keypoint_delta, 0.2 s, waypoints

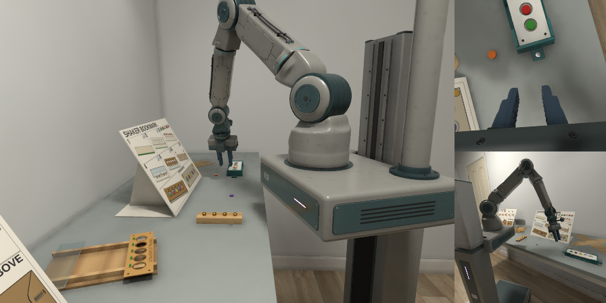R -13 282 1144, 9 94 33, 96 1 -27, 30. Base. Camera 362, -1 20 98, 100 3 0

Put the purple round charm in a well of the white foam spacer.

R494500451505501499503501495
